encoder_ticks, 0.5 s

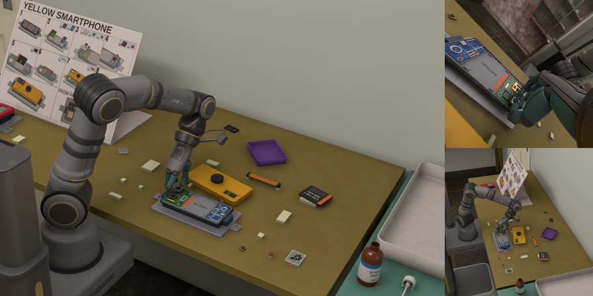R joints 58 12 40 108 -16 98 169, 295 -145 32, 0 0 -100, -100 5 0, 10, tips 14 24 91, 14 55 92, 5 37 60. Torso joints 384. Base. Camera -825 -854 991, 75 40 -53, 50 -87 6
2713,2189,2504,3282,1863,3167,3973,10,14,24,91,14,55,92,5,37,60,384,0,0,2048

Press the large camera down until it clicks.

2692,2226,2494,3264,1836,3242,3988,10,14,24,90,14,55,92,5,37,62,384,0,0,2048
